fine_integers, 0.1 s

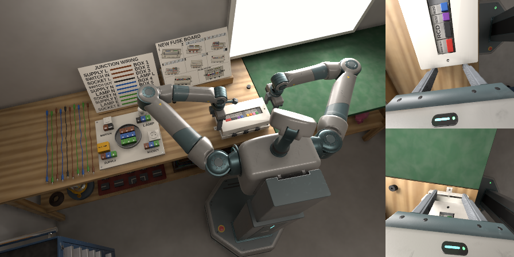R 432 -160 82, 0 -1 -100, -100 -7 0, 80. L 410 153 82, 0 1 -100, -100 -7 0, 80. Base. Camera -301 381 1408, 46 -6 -88, -18 -98 -3
43174,-16026,8168,22914,-21376,127,8016,40983,15317,8163,-22944,21406,110,7958,0,0,0

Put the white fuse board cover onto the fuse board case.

43184,-15653,7733,22932,-21429,42,8016,41021,15110,7677,-22942,21468,-16,7951,4,-5,4
